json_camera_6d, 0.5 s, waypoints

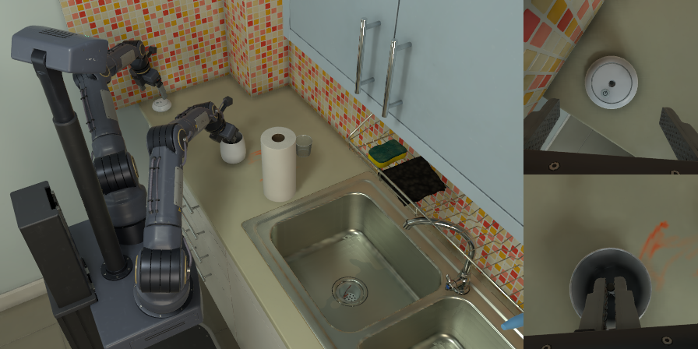R -108 -127 1974, 33 29 90, 84 35 -42, 7. L -425 -325 2206, 18 56 81, 83 35 -42, 102. Base. Camera 1339, -4 -73 -68
{"right": {"position": [-0.108, -0.127, 1.974], "rotation": [0.437, -0.891, 0.127, 0.837, 0.351, -0.419], "gripper": 0.007}, "left": {"position": [-0.425, -0.325, 2.206], "rotation": [0.521, -0.753, 0.402, 0.835, 0.353, -0.422], "gripper": 0.102}, "base": [0.000, 0.000, 0.000]}

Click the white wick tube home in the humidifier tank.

{"right": {"position": [-0.108, -0.125, 1.974], "rotation": [0.438, -0.889, 0.131, 0.837, 0.351, -0.420], "gripper": 0.000}, "left": {"position": [-0.413, -0.311, 2.241], "rotation": [0.462, -0.865, 0.197, 0.835, 0.349, -0.425], "gripper": 0.099}, "base": [0.000, 0.000, 0.000]}
